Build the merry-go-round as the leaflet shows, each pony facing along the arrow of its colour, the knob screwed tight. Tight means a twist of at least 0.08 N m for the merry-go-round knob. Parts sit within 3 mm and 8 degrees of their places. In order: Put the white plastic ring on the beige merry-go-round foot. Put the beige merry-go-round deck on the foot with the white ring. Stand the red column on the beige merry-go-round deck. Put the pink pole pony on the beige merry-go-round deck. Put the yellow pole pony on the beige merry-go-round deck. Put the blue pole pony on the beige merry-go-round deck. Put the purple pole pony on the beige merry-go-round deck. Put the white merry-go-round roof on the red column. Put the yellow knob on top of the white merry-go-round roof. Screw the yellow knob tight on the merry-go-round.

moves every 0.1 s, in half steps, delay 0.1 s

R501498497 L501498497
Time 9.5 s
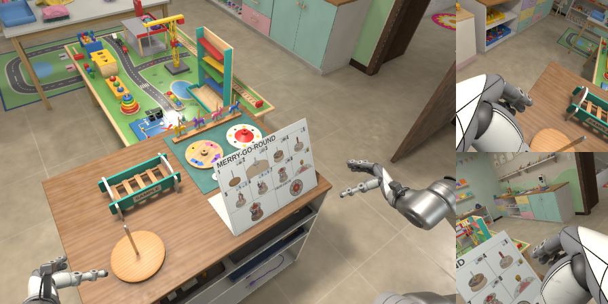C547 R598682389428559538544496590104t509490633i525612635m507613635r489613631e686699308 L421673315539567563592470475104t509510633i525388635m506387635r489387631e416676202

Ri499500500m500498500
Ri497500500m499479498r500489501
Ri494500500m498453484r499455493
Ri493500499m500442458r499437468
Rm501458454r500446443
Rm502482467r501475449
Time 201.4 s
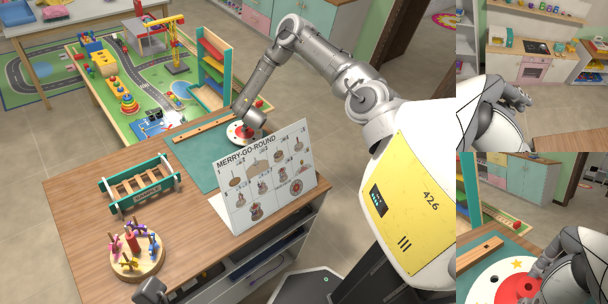C547 R528734503466590525560500580013t515530634i517570636m507548567r489547560e560611480 L466613274476567570578470555104t509510633i525388635m507387635r489387631e550615197

R478442493
R465422488500498500500
R452414476500494500500
R443420462500492500500
R435432448500490500500
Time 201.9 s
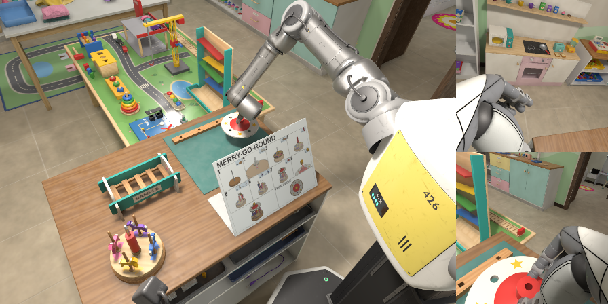C547 R519716499465591524557500582013t515530634i517570636m507548567r489547560e564599480 L466613274476567570578470555104t509510633i525388635m507387635r489387631e550615197

R430446435500486500500
R430454429501484502500
R430458424501484502500
R434462423500484500500
R435464420500484500500
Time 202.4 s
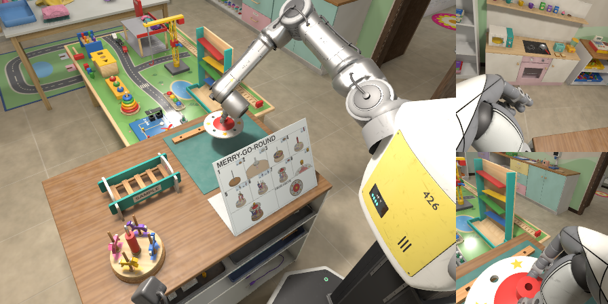C547 R500703481463591520546500589013t515530634i517570636m507548567r489547560e558599478 L466613274476567570578470555104t509510633i525388635m507387635r489387631e550615198

R436464417501484502500
R437466415501484502500e443512475
R439468414501486502500e440510472
R440470412500486500500e442518471
R442472411498486501500e440520467
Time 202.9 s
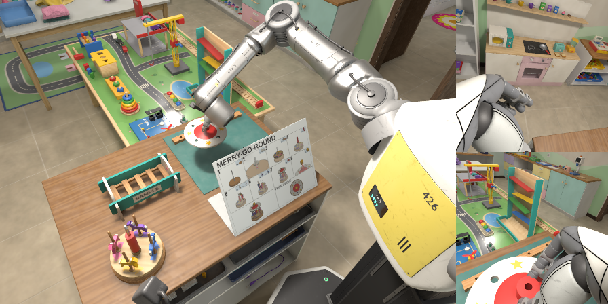C547 R482695458460590515533499594013t515530634i517570636m507548567r489547560e544602472 L466613274476567570578470555104t509510633i525388635m507387635r489387631e550615198

R444474410498486501500
R443472408501484502500
R445474408501484502500
R449478406500486500500
R451480405500486500500
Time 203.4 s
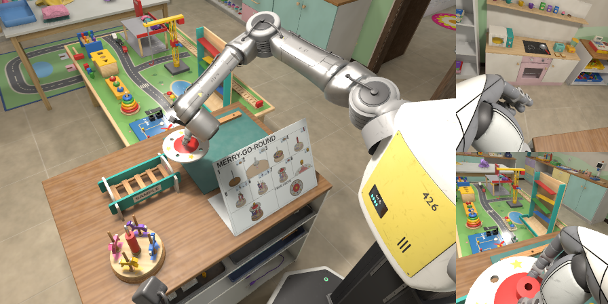C547 R466688433459591509520500598013t515530634i517570636m507548567r489547560e528607461 L466613274476567570578470555104t509510633i525388635m507387635r489387631e550615198

R450480404499486503500
R452482403499486503500
R454484402500488500500
R453484400500488500500
R456484401501486502500
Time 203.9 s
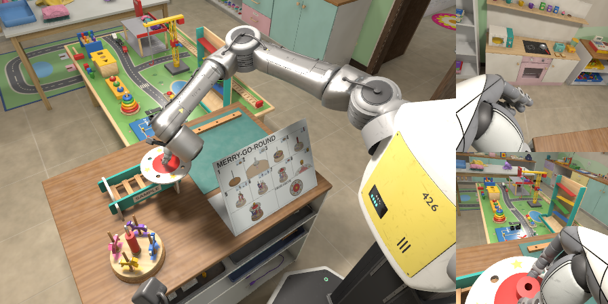C547 R452684406458591503508500600013t515530634i517570636m507548567r489547560e513610444 L466613274476567570578470555104t509510633i525388635m507387635r489387631e550615197

R457486401499486503500
R459486400499486503500
R460488402498488501500
R459488400498488501500
R461490399501486502500
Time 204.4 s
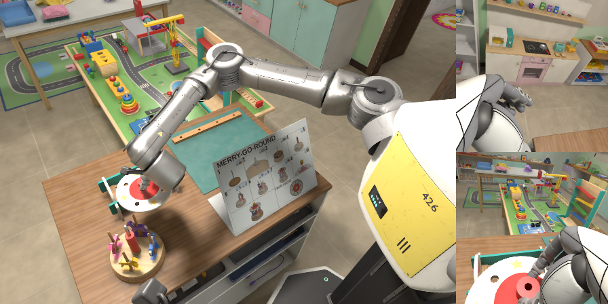C547 R440681379458591498496500600013t515530634i517570636m507548567r489547560e501612422 L466613274476567570578470555104t509510633i525388635m507387635r489387631e550615197

R463496405501488502500
R466508412499490503500
R477522436498492501500
R490534469498494501500
R500530494
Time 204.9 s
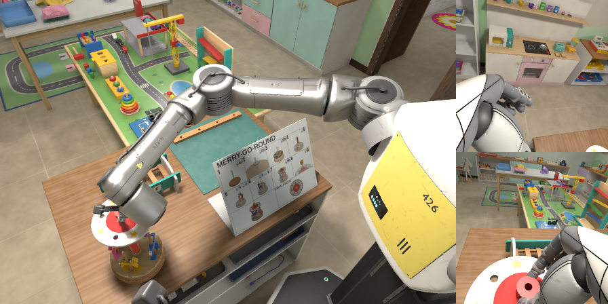C547 R431684356459591495487500599013t515530634i517570636m507548567r489547560e497616404 L466613273476567570578470555104t509510633i525388635m507387635r489387631e550615197

hold
hold
hold
R503498501
hold
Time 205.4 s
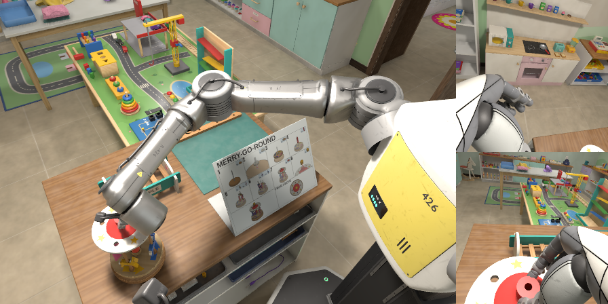C547 R431687356458591494486500599013t515530634i517570636m507548567r489547560e497617404 L466613274476567570578470555104t509510633i525388635m507387635r489387631e550615197

hold
R501500504
R502500506
hold
hold
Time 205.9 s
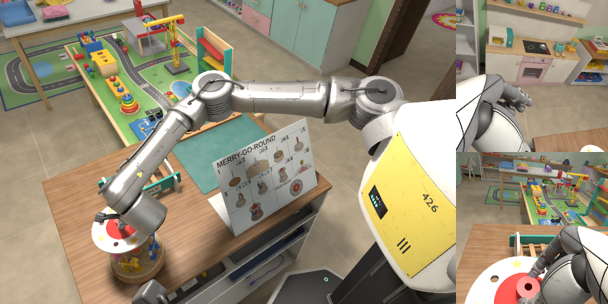C547 R431688356458591494486501599013t515530634i517570636m507548567r489547560e497617405 L466613274476567570578470555104t509510633i525388635m507387635r489387631e550615197

hold
R507496502503498501500
R511494500503498503500
hold
hold
hold
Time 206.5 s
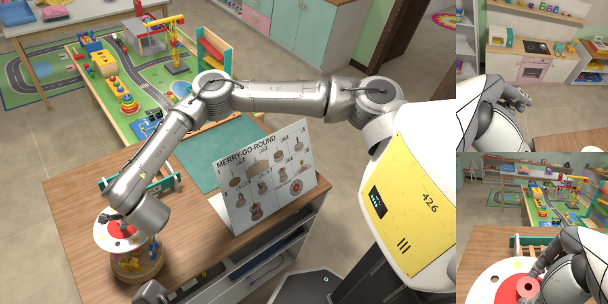C547 R432688356457590495485499599013t515530634i517570636m507548567r489547560e497617405 L466613274476567570578470555104t509510633i525388635m507387635r489387631e550615197

hold
R503500503502498499500
R503502503
R503504503
R503508501
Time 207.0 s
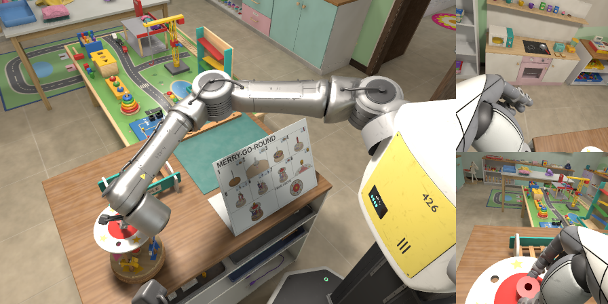C547 R432689356458590495484498599013t515530634i517570636m507548567r489547560e497617405 L466613274476567570578470555104t509510633i525388635m507387635r489387631e550615197

R503508501
R503508501
R503508501
R503510501
R503510503
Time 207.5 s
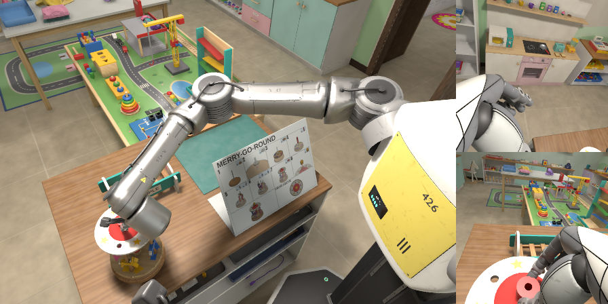C547 R432692356457590495484498599013t515530634i517570636m507548567r489547560e497619404 L466613274476567570578470555104t509510633i525388635m507387635r489387631e550615197

R505508502
hold
R503498501
hold
hold
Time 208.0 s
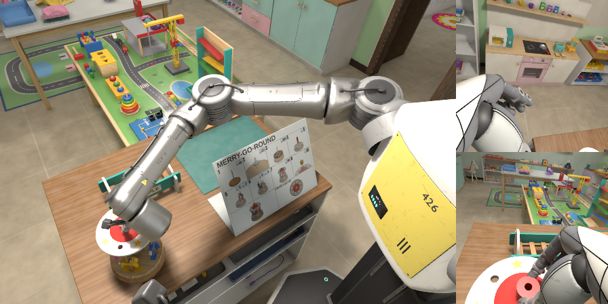C547 R432693356457590495484498599013t515530634i517570636m507548567r489547560e497620404 L466613274476567570578470555104t509510633i525388635m507387635r489387631e550615197

hold
R503516501
R503534501
R503534503
R503524503
R503520503
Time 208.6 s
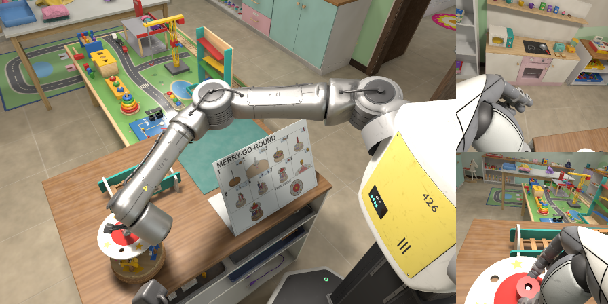C547 R432699356458590495484498599013t515530634i517570636m507548567r489547560e497624402 L466613274476567570578470555104t509510633i525388635m507387635r489387631e550615197

R503518501t502515496i501485495
R503510501t501505499i501495499
Rt500499500i501500500
R503500501499500498500i501501500
Rt500499500
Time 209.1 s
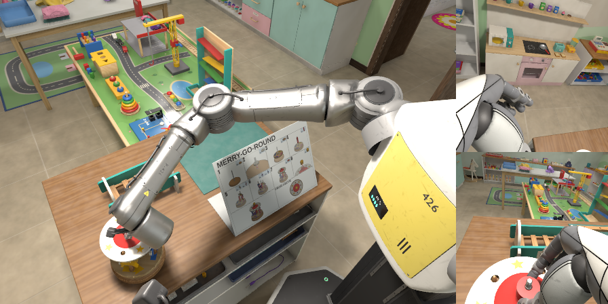C547 R432703356458590495484498599015t515528634i517571636m507548567r489547560e497626402 L466613274476567570578470555104t509510633i525388635m507387635r489387631e550615197

Ri500501500
Rt500497500i500502500
Rt499493500i500508500m500499504r500499503
Rt498491500i499510500m500499506r500497506
Rt499494500m500500508r500497507
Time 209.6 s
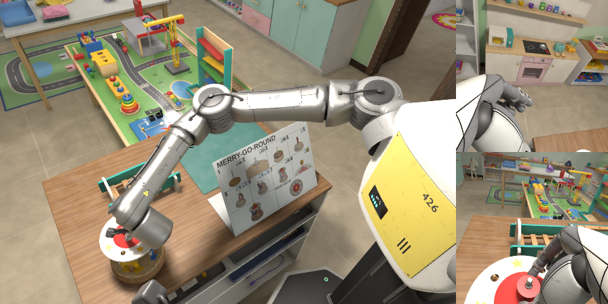C547 R432703356458591495484498599025t514522634i517579636m507547571r489545563e497626402 L466613274476567570578470555104t509510633i525388635m507387635r489387631e550615197

Ri499503500m500500507r500498507
Rm500500506r500499505
hold
Rm500500502r500500502
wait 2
R512478504
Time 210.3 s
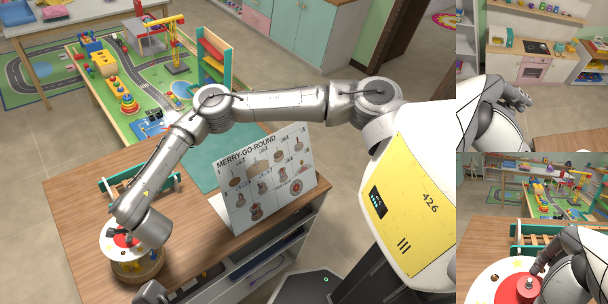C547 R432703356458591495484498599030t513519634i516582636m507547579r489543571e497626402 L466613274476567570578470555104t509510633i525388635m507387635r489387631e550615197

R526456507
R542436509
R555428515500502500500t500501500
R556440540501510497500
R548464569500518494500e511464550
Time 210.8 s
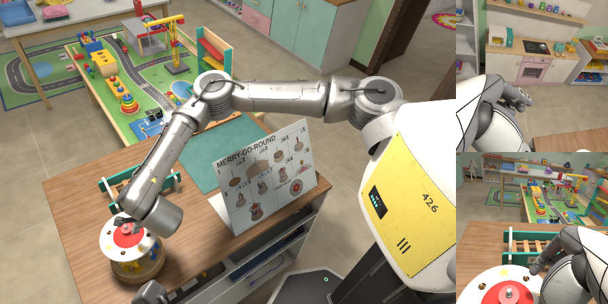C547 R442689359458590495485498599029t513519634i516582636m507547580r489543571e498616412 L466613274476567570578470555104t509510633i525388635m507387635r489387631e550615197

R535486591499524492500e515470554
R527500603501530491500
R525508608500532489500
R525508608498532490500e521484554
R531510608498532490500e522480552
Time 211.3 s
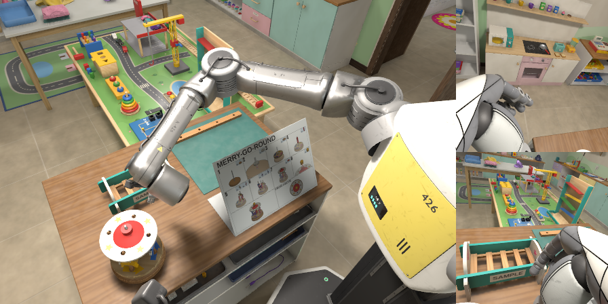C547 R450688385464593504510499600029t514520634i516582636m507547580r489543571e504611428 L466613274476567570578470555104t509510633i525388635m507387635r489387631e550616198

R534510605498532490500e527496554
R538512603498532490500
R541516600498534490500
R546518596496534491500
R551520594495536491500
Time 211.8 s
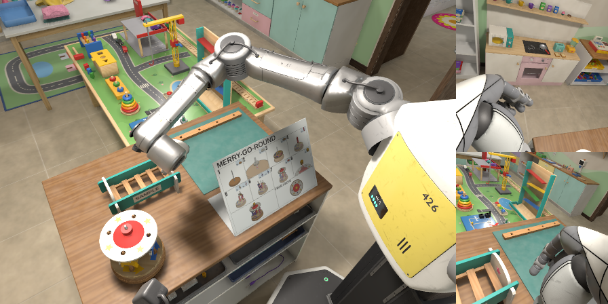C547 R460692413475596511539499592029t514520634i516582636m507547580r489543571e513610444 L466613274476567570578470555104t509510633i525388635m507387635r489387631e550616197

R556522590495536491500
R561524586495536491500
R567528579495536491500
R569530574492536490500
R574532570492534490500
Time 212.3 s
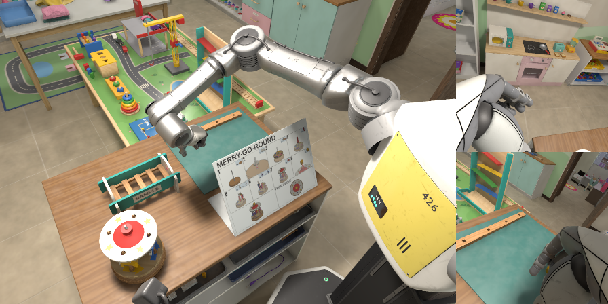C547 R476699437486598513568500573029t514520634i516582636m507547580r489543571e526612458 L466613274476567570578470555104t509510633i525388635m507387635r489387631e550616197

R578532564493534492500
R582534558492536495500
R587536554492536495500
R591538548490534495500
R593542541490534495500
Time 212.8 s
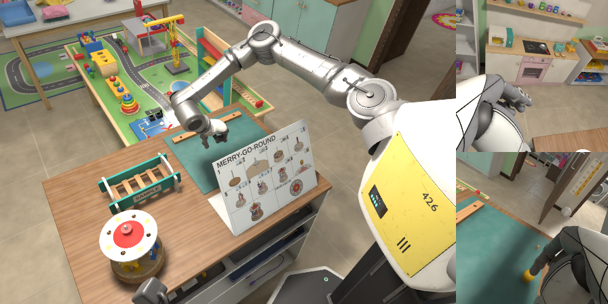C547 R498709453496600508588500547029t514520634i516582636m507547580r489543571e541613470 L466613274476567570578470555104t509510633i525388635m507387635r489387631e550616197

R591548531490532495500
R588554522492528497500
R576562507493520498500
R561568496496512500500
R541558489
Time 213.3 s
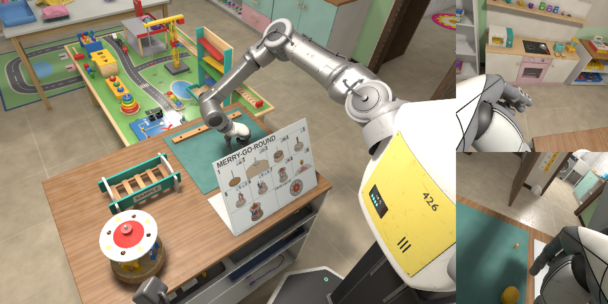C547 R520725459499600501597500524029t514520634i516582636m507547580r489543571e550617475 L466613274476567570578470555104t509510633i525388635m507387635r489387631e550616198

R524540489
R510520492
hold
R504498499
hold
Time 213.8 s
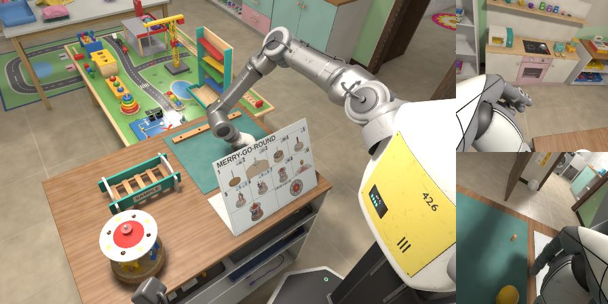C547 R524733458499600501597500523029t514520634i516582636m507547580r489543571e550621475 L466613274476567570578470555104t509510633i525388635m507387635r489387631e550616198

hold
hold
R501496497
R500496496
hold
hold
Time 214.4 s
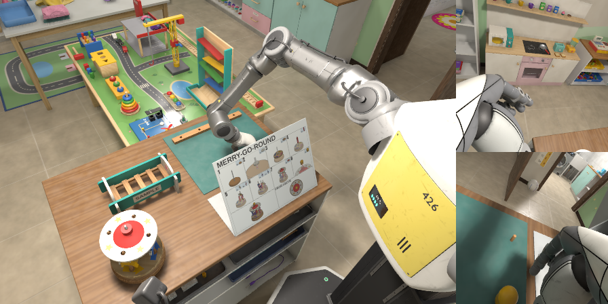C547 R524733457499600501597500523029t514520634i516582636m507547580r489543571e550621475 L466613274476567570578470555104t509510633i525388635m507387635r489387631e550616198

hold
R501510502
R500526504
R500536506
R500540506500500500500
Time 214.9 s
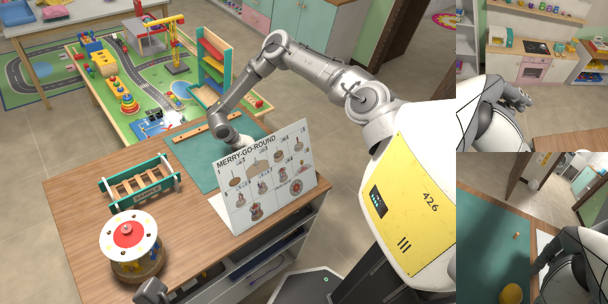C547 R524738458500600500597500523029t514520634i516582636m507547580r489543571e549625474 L466613274476567570578470555104t509510633i525388635m507387635r489387631e550616198

R500534506
R500526504
R501512502
hold
hold
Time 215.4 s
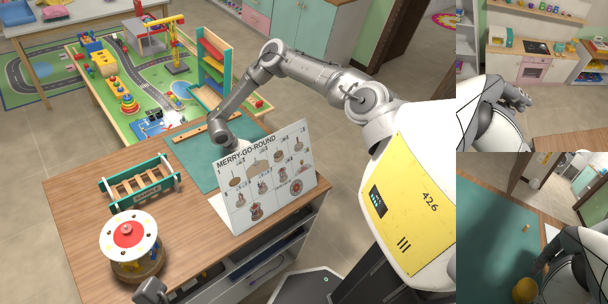C547 R524744460500600500597500523029t514520634i516582636m507547580r489543571e548629472 L466613274476567570578470555104t509510633i525388635m507387635r489387631e550616198

Rt500503500i500495500
Rt501504500i500494499
Rt501504500i500493499
Rt501504500i500494500
Rt501503500
R504498499t501503500i500496500
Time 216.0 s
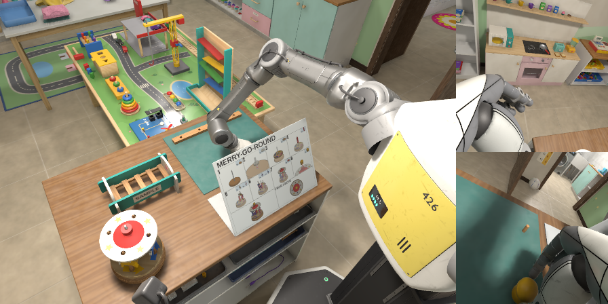C547 R524744460500600500597500523019t514525634i516574636m507547580r489543571e548629472 L466613274476567570578470555104t509510633i525388635m507387635r489387631e550616198

Rt500504500i500494500
hold
Rt500502500i500498500
Rt500507498i501493497m500500499r500500498
Rt501513497i502488496m500500496r500500497
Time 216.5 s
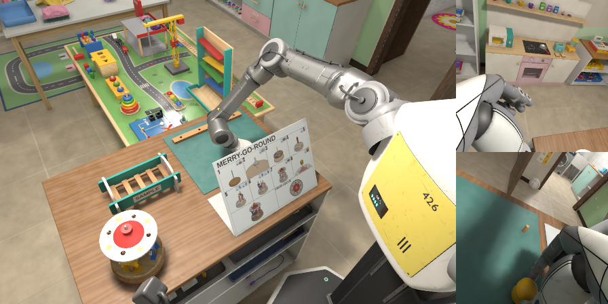C547 R524744460500600500597500523017t515526634i516571636m507547579r489543571e548629473 L466613274476567570578470555104t509510633i525388635m507387635r489387631e550616198

Rt501514497i502487496r500500497
Rt501515497i502487497m500500497r500500497
Rt501514497m500500497r500500497
Rt501514496i502486496m500500497r500500497
R500486500500498500500t501513497m500500497r500500497
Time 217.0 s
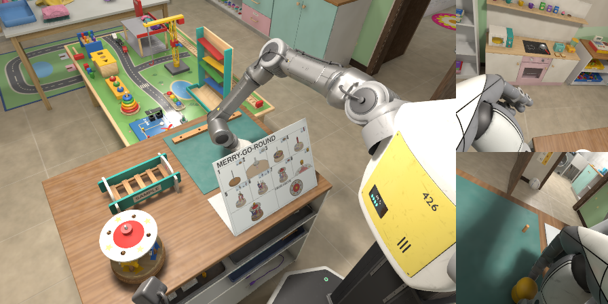C547 R524744460500600500597500523015t515528634i516570635m507548574r489543566e548629472 L466613274476567570578470555104t509510633i525388635m507387635r489387631e550616198

R496466501500494500500t501513497m500500497r500501497
R488446502500484500500t501514497m500500497r500501497
R481430505500470500500t501514497m500500497r500501497
R472422506500462500500t501514496m500500497r500501498
R468418506502458499500t501514496m500501498
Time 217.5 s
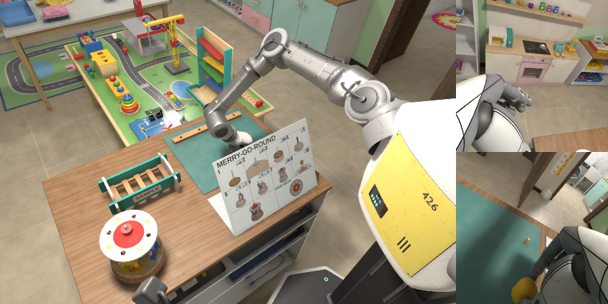C547 R519729461499600500591501542015t515527634i516570635m507548569r489545561e549619474 L466613274476567570578470555104t509510633i525388635m507387635r489387631e550616198

R465420503502456499500t501514496r500502499
R463426497500456500500t501514497
R459432488500456500500t500514497
R457436482502456499500t500514497
R453442473502456499500t501514497
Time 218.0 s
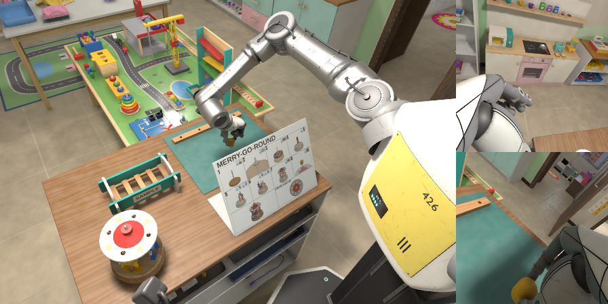C547 R507709459500600500562500578016t515527634i516570635m507548568r489547560e549608474 L466613274476567570578470555104t509510633i525388635m507387635r489387631e550616198

R450448466502456499500t501514497
R448454460502456499500t500514497
R449456456500456500500t500514497
R447460452500456500500t500514496e467492481
R448464449501456502500t500514496e464490478
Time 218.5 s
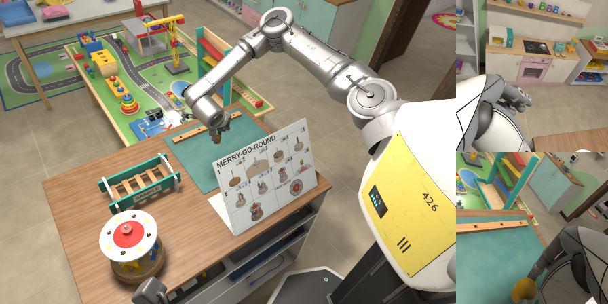C547 R492697448500600500525500597016t515527634i516570635m507548568r489547560e543604471 L466613274476567570578470555104t509510633i525388635m507387635r489387631e550615198

R450466448501456502500t500514496e469492480
R451468446500456500500t500514497
R451468446500456500500t500514497
R451470444501456502500t500514497
R452474441501456502500t500514497
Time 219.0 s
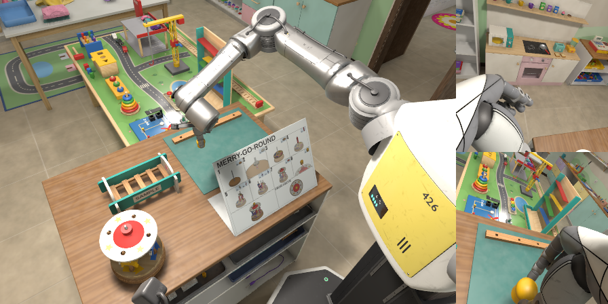C547 R479690435500600501487499599016t515527634i516570635m507548568r489547560e535602466 L466613274476567570578470555104t509510633i525388635m507387635r489387631e550616198

R453476439498456501500t500514497
R454480436498456501500t500514497
R455482434501456502500t500514497
R456482431501456502500t500514497
R456484431498456501500t500514496
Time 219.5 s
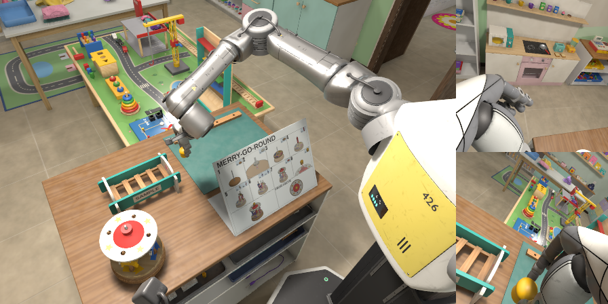C547 R466685417500600501448499585016t515527634i516570635m507548568r489547560e528602460 L466613274476567570578470555104t509510633i525388635m507387635r489387631e550615198

R456486431498456501500t500514496
R457490429499456503500t500514496
R459492426499456503500t500514497
R459494426498456501500t500514497
R458494424498456501500t500514497
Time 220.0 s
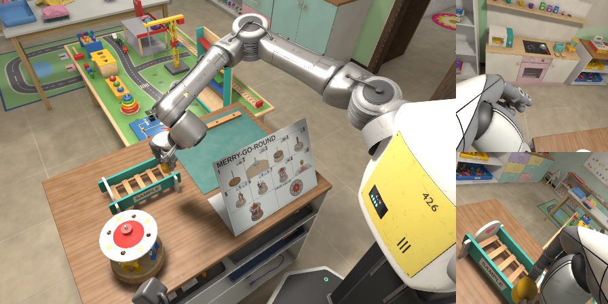C547 R454682397500600501417500556016t515527634i516570635m507548568r489547560e520603452 L466613274476567570578470555104t509510633i525388635m507387635r489387631e550615198

R459496421498456501500t500514497
R459498421498456501500t500514497
R460498423498456501500t500514497
R460496423497456503500t500514497
R459496421497456503500t500514497
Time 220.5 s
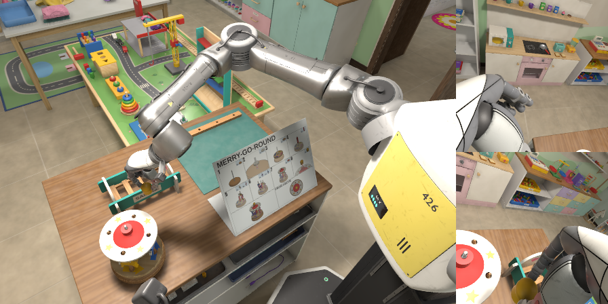C547 R442682376500600501402500518016t515527634i516570635m507548568r489547560e512605443 L466613274476567570578470555104t509510633i525388635m507387635r489387631e550615197

R459498421498456501500t500514496
R460498423498456501500t500514496
R466508434496458501500t500514496
R475524452496460501500t500514497
R485536473498466501500t500514497
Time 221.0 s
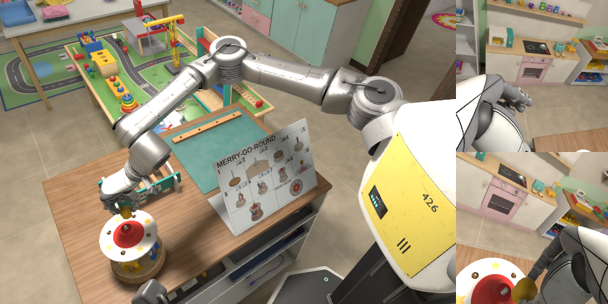C547 R432684357501600501403501477015t515527634i516570635m507548568r489547560e506611432 L466613274476567570578470555104t509510633i525388635m507387635r489387631e550615197

R495538491498476501500t500514497
R503528501496486501500t500514497
R503512503t500514497
R503502503t500514497
R503498501500500500500t500514497
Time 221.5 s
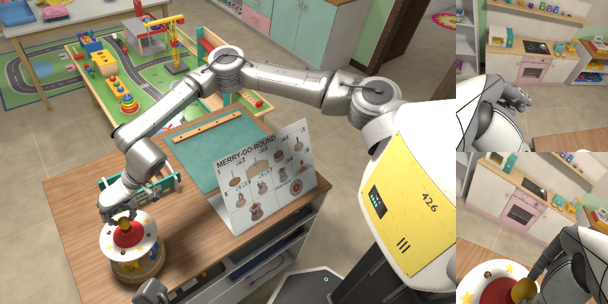C547 R431690355500600500406500465016t515527634i516570635m507548568r489547560e506615432 L466613274476567570578470555104t509510633i525388635m507387635r489387631e550615197

Rt500514496
Rt500514496
Rt500514496
R501498502497500499500t500514497
R501502504t500514497
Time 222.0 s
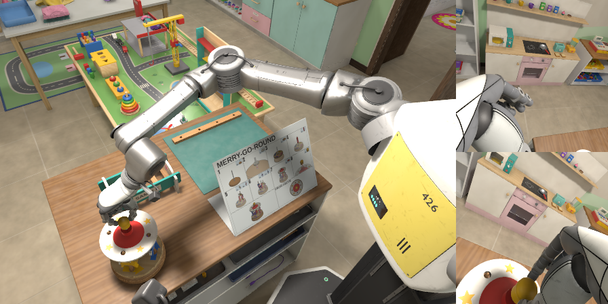C547 R431690356501600499406501465015t515527634i516570635m507548568r489547560e506615432 L466613274476567570578470555104t509510633i525388635m507387635r489387631e550615197

R501506504499500498500t500514497
R503508501t500514497
R502510499t500514497
R503510501t500514497
R504510500t500514497
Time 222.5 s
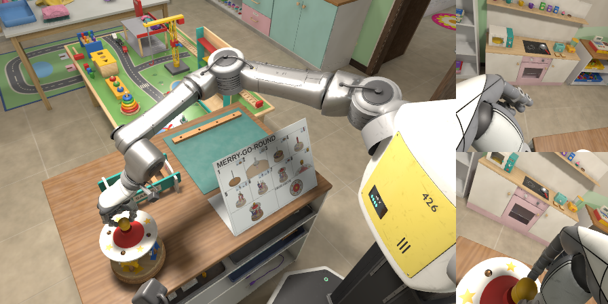C547 R431693356502600499406501465016t515527634i516570635m507548568r489547560e506617431 L466613274476567570578470555104t509510633i525388635m507387635r489387631e550615197

R504508500t500514496
Rt499514496
Rt499514497
Rt499513497
Rt499513497
R504500500500516500500t499513497
R506500500500556500500t499513497
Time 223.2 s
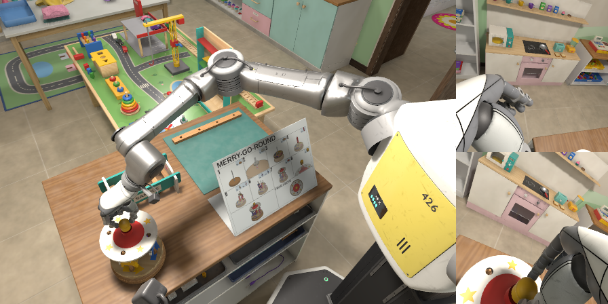C547 R431694356502600499406501467015t515528634i516570635m507548568r489547560e505617431 L466613274476567570578470555104t509510633i525388635m507387635r489387631e550615197

R506500500500592500500t499513497
R504500499500608500500t499513497
R506500498503612501500t499513497
R506498498503612501500t499513497
R506498498502612499500t499513497
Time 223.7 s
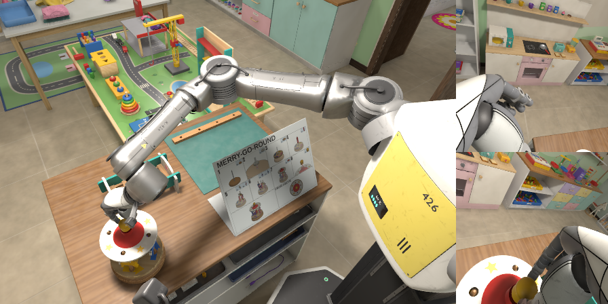C547 R431694356499600497420501560015t515528634i516571635m507548568r489547560e499617413 L466613274476567570578470555104t509510633i525388635m507387635r489387631e550615197

R506498498502610499500t499513497
R505498496502612499500t499513497
R503498497502612499500t499513497
R503498497502598499500t499509498i501490498
R506500498502556499500t500502500i501498500
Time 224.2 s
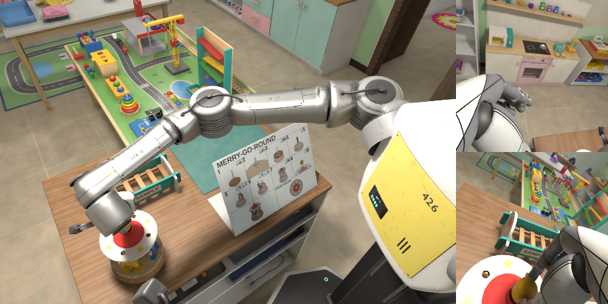C547 R432694356498600498500502600015t515528634i516571635m507548568r489547560e496623384 L466613274476567570578470555104t509510633i525388635m507387635r489387631e550615197

Rt500499500i500501500
hold
Rt500498500
Rt500498500i500500499
Rt499496500i500503500
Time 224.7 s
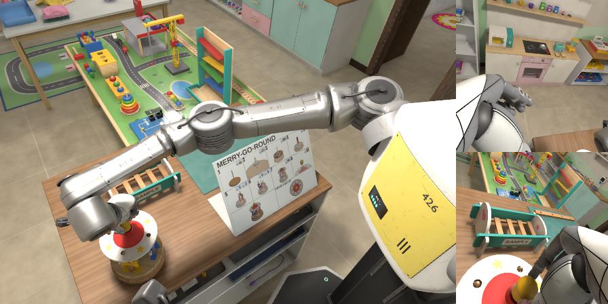C547 R432695356498600499515501599018t515527634i516573636m507548568r489547560e496623381 L466613274476567570578470555104t509510633i525388635m507387635r489387631e550615197

Rt499497500i500503500
hold
Ri500501500m500499502r500499502
R503496503500486500500i500501500m500499506r500498505
R501496504500446500500m499498508r500499506e498502550
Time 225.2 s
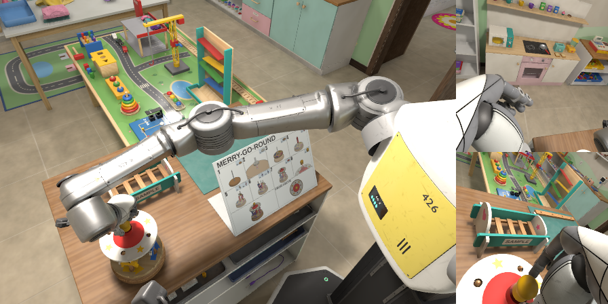C547 R432694355498600499511501599022t514524634i516577635m507547570r489546563e496623382 L466613273476567570578470555104t509510633i525388635m507387635r489387631e550615197

R501498504500408500500m499499508r500499506
R502498506500392500500m499500506r500499505
R502498506502390499500m500500502r500498504
R501498502502390499500m500501502r500499503
R500498500499390498500
